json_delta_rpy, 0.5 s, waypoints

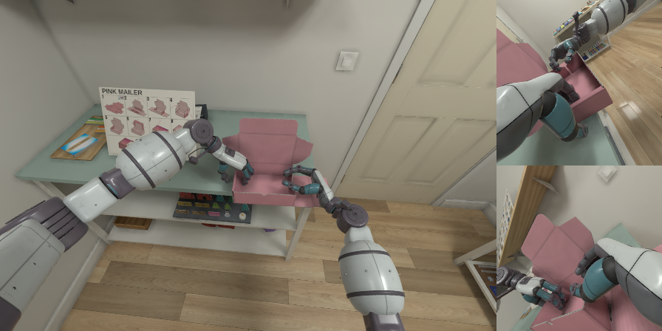R 682 -89 878, 14 98 -11, 98 -12 15, 24, tips 26 38 153, 29 82 154, 9 84 155. L 690 113 837, 1 -1 -100, -4 100 -1, 46, tips 21 -26 153, 30 -92 155, 6 -93 154. Base. Head 6 47. Camera 169 8 1484, 68 7 -73, 10 -99 0

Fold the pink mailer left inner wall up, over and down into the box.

{"right": {"position": {"x": -0.6, "y": 0.5, "z": -14.4}, "rotation": {"roll": 1.0, "pitch": 1.8, "yaw": 0.1}, "grip": 0.23, "thumb": {"thumb_x": -5.4, "thumb_y": -3.9, "thumb_z": 0.9}, "index": {"index_x": 0.0, "index_y": 0.1, "index_z": 0.0}, "middle": {"middle_x": -3.1, "middle_y": -3.1, "middle_z": -1.2}}, "left": {"position": {"x": 2.2, "y": -3.2, "z": -2.0}, "rotation": {"roll": 0.0, "pitch": 0.2, "yaw": 0.0}, "grip": 0.33, "thumb": {"thumb_x": 0.1, "thumb_y": -7.2, "thumb_z": 0.0}, "index": {"index_x": 0.0, "index_y": 1.2, "index_z": -0.1}, "middle": {"middle_x": 0.0, "middle_y": 0.6, "middle_z": -0.1}}, "base": {"forward": -0.1, "left": 0.1, "turn_left": 0.0}}
